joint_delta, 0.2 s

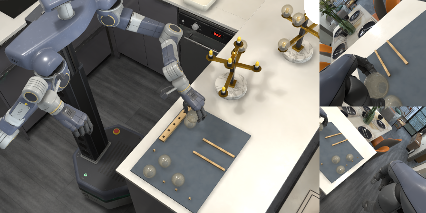R joints 91 90 -36 107 101 -105 12, 343 -373 411, 0 0 -100, 99 15 0, 24, tips 15 20 125, 15 74 126, 6 44 75, -10 40 66, -21 40 59. L joints 19 64 -71 82 34 -77 46, 590 28 144, 1 0 -100, -98 17 -1, 54, tips 15 -10 125, 24 -79 125, 6 -78 125, -10 -42 56, -22 -42 51. Torso joints 703. Base. Camera 1058 -888 1614, -34 49 -80, 87 49 -8

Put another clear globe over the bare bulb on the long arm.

R501499500500500500498500t501501500i499500500m500500500r500499500l500500500 L550531529506560494423486t501486499i499508499m500507499r500500500l501500500 B500500500
